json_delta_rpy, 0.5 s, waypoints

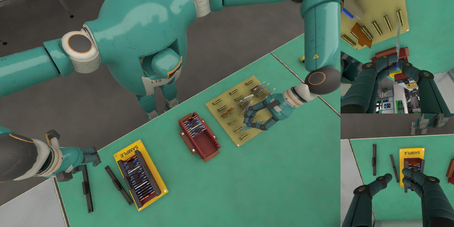R 341 -389 236, 0 0 -100, 0 100 0, 21, tips 0 -20 145, 12 18 147, -12 18 147. L 504 163 154, -6 -51 -86, 92 -36 15, 0, tips 0 7 144, 12 -6 146, -12 -6 146. Base. Camera 501 -175 713, -32 17 -93, 53 85 -3

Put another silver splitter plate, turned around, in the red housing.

{"right": {"position": {"x": 0.0, "y": -0.2, "z": 0.2}, "thumb": {"thumb_x": 0.0, "thumb_y": 0.1, "thumb_z": -0.4}, "index": {"index_x": 0.0, "index_y": 0.6, "index_z": -0.5}, "middle": {"middle_x": 0.0, "middle_y": 0.6, "middle_z": -0.5}}, "left": {"position": {"x": -29.8, "y": -55.1, "z": 0.2}, "rotation": {"roll": 28.1, "pitch": -7.6, "yaw": -60.9}, "thumb": {"thumb_x": 0.0, "thumb_y": -21.4, "thumb_z": -12.8}, "index": {"index_x": 0.0, "index_y": 17.5, "index_z": -8.4}, "middle": {"middle_x": 0.0, "middle_y": 17.4, "middle_z": -8.9}}, "base": {"forward": -0.1, "left": 0.0, "turn_left": 0.0}}
